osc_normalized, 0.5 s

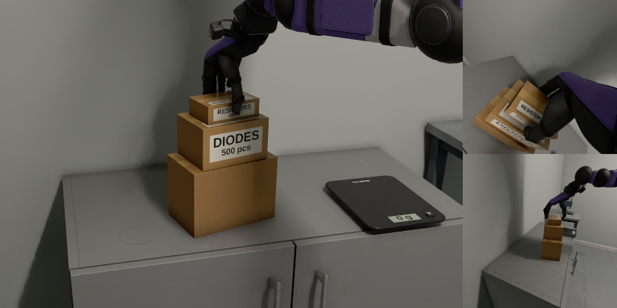R 383 158 241, 0 -1 -100, 96 28 0, 79, tips 14 1 123, 21 95 121, 4 95 123, -13 94 119, -28 91 104. Camera -645 436 559, 89 -26 -37, -27 -96 2

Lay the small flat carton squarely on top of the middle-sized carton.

[-0.001, 0.009, 0.062, 0.000, 0.000, 0.000, -1.00, 0.000, 0.000, 0.000, 0.000, 0.000, 0.000, 0.000, 0.000, 0.000, 0.000, 0.022, 0.000, -0.006, 0.020, -0.017]
